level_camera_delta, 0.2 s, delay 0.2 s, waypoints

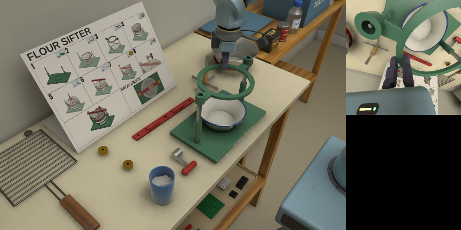R 146 510 759, 0 100 -2, -5 -2 -100, 12. Camera 1509, 0 68 73, 100 0 0

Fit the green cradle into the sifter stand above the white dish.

R500503499500500500489
